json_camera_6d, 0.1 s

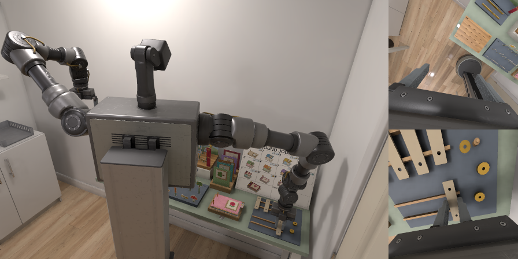R 430 484 1230, -3 89 45, 91 20 -35, 21. L -571 -97 1286, -3 89 45, 100 6 -6, 110. Base. Camera 1797, 3 -89 -45
{"right": {"position": [0.430, 0.484, 1.230], "rotation": [0.405, -0.401, 0.822, 0.914, 0.204, -0.351], "gripper": 0.021}, "left": {"position": [-0.571, -0.097, 1.286], "rotation": [0.081, -0.445, 0.892, 0.996, 0.061, -0.060], "gripper": 0.110}, "base": [0.000, 0.000, 0.000]}

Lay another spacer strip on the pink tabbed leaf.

{"right": {"position": [0.429, 0.471, 1.224], "rotation": [0.405, -0.400, 0.822, 0.914, 0.204, -0.351], "gripper": 0.015}, "left": {"position": [-0.571, -0.098, 1.286], "rotation": [0.081, -0.445, 0.892, 0.996, 0.061, -0.060], "gripper": 0.110}, "base": [0.000, 0.000, 0.000]}
